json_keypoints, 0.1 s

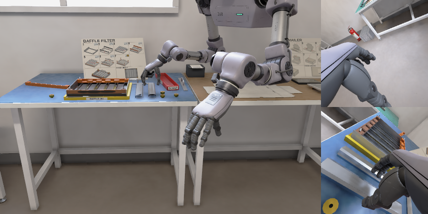R 315 -339 835, 2 -1 -100, 87 -50 2, 61, tips 15 9 126, 24 87 127, 5 83 126, -11 38 74, -27 36 63. L 594 424 885, 0 0 -100, -100 0 0, 96, tips 15 12 123, 26 -105 124, 5 -106 125, -16 -106 122, -40 -102 103. Base. Camera 1065 931 1225, -51 -79 -34, -84 54 1
{"right": {"points": [312.3, -338.6, 954.5, 279.5, -319.2, 833.7, 349.6, -359.4, 835.3], "thumb": [15.0, 9.1, 125.5], "index": [24.1, 86.5, 127.1], "middle": [5.0, 83.3, 126.5], "ring": [-11.0, 38.2, 74.1], "little": [-26.7, 36.1, 62.8]}, "left": {"points": [593.7, 424.5, 1005.1, 535.8, 424.5, 885.1, 651.8, 424.5, 885.1], "thumb": [15.0, 12.0, 123.1], "index": [25.9, -105.4, 124.4], "middle": [5.0, -106.2, 125.3], "ring": [-16.1, -106.3, 121.7], "little": [-39.7, -102.0, 103.2]}, "base": [0.0, 0.0, 0.000]}

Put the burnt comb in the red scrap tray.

{"right": {"points": [312.3, -338.5, 954.4, 264.3, -310.4, 833.3, 364.8, -368.1, 835.6], "thumb": [15.0, -11.9, 123.5], "index": [25.6, 104.1, 125.4], "middle": [5.0, 106.3, 125.5], "ring": [-15.0, 92.2, 124.1], "little": [-34.7, 79.1, 109.8]}}
